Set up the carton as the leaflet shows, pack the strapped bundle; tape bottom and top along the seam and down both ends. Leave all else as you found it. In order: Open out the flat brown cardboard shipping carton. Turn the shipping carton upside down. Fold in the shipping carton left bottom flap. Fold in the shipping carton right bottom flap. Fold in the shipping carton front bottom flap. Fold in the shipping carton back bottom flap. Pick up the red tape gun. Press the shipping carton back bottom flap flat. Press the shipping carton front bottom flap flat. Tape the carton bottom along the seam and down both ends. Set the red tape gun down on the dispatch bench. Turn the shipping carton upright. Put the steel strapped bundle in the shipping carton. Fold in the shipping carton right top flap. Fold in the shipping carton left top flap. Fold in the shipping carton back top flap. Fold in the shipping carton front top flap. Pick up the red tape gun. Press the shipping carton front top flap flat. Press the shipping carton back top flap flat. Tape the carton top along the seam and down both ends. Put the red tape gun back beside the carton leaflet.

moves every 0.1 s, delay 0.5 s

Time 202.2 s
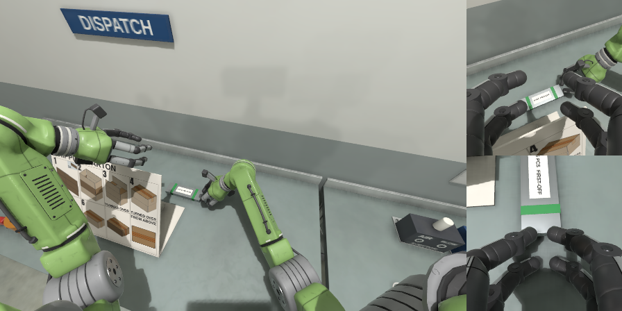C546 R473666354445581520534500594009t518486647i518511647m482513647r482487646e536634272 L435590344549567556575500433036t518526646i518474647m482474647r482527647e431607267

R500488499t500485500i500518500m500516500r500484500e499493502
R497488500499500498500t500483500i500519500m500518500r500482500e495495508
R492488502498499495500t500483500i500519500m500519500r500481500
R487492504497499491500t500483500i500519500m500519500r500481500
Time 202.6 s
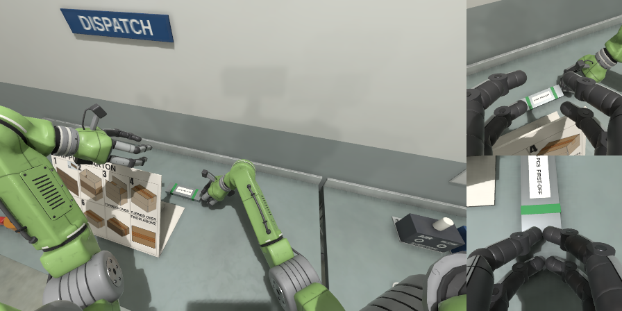C546 R473666354445581520534500594000t518491647i518506647m482508647r482492647e536634272 L435591344549567556575500433036t518526646i518474647m482474647r482527647e431607267

R483495505496500488500t500488500m500514500r500486500
R479497505496500486500t500493500
R476499506496499485500
R475501506495499485500
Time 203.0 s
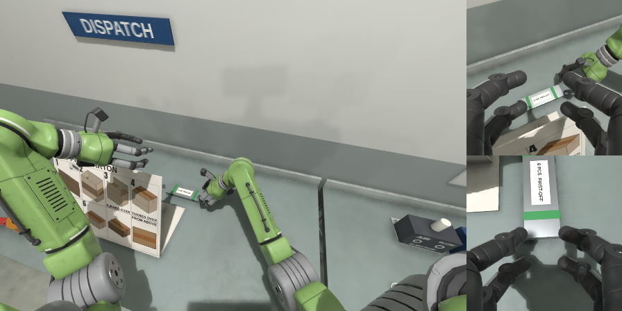C546 R472665354445582520534500594031t518476647i518523647m482522647r482477647e536633273 L435592344549567556575500433036t518526646i518474647m482474647r482527647e431609267

R475500506495499485500
R477501506496499486500
R478501506496500486500
R481502504497500488500
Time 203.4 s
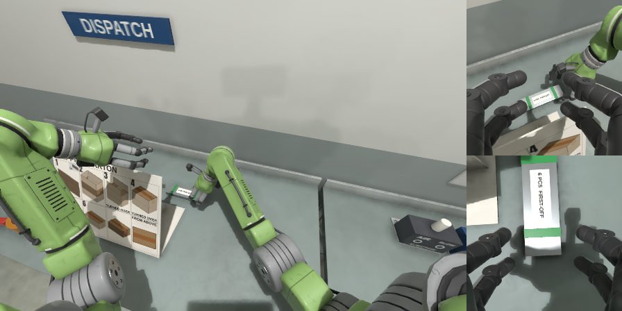C546 R466663356459590514533500595066t518459647i518541647m482541647r482459647e527626281 L435592344549567556575500434036t518526646i518474647m482474647r482527647e431609267

R485502503498499490500
R490504502498499493500
R493505501499500496500
R498508500
